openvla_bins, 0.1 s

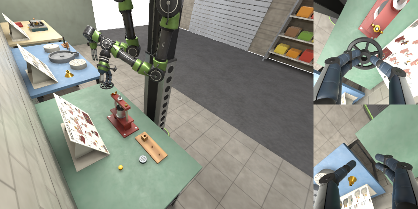R -538 -414 1288, -9 76 65, 20 65 -73, 45, tips 0 -31 145, 12 30 146, -12 30 146. L -340 -145 981, -9 75 66, -25 62 -74, 22, tips 0 19 145, 12 -20 146, -12 -21 147. Base. Camera 856, 9 -75 -65

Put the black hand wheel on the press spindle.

128 128 128 128 128 128 90 128 128 128 128 128 128 128 128 128 142 133 115 127 135 133 15 128 128 128 128 128 128 128 129 127 128 128 128
